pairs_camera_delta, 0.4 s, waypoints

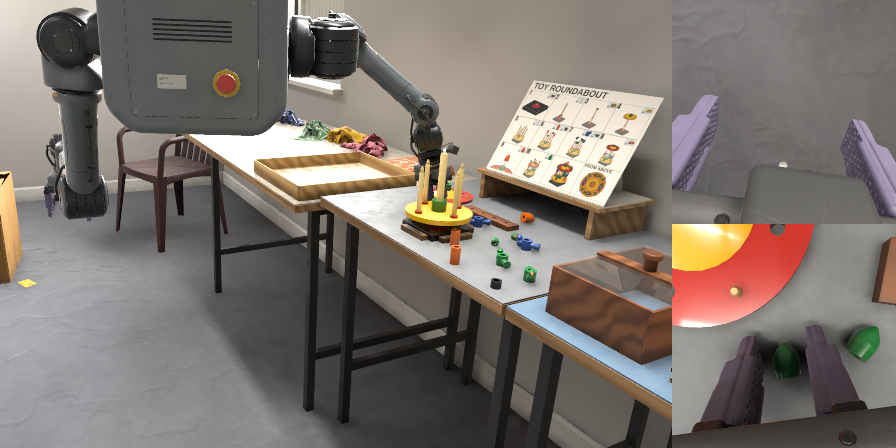R 291 -65 1721, 20 82 54, 72 25 -65, 34. L -755 -31 1689, -16 85 51, 99 12 12, 94. Base. Camera 1300, 4 -95 -32

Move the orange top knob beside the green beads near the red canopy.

R: position x=+1 y=-22 z=-19 rotation rx=+0.0 ry=+0.9 rz=+0.3 grip=+3 | base forward=+0 left=+0 turn_left=+0.0
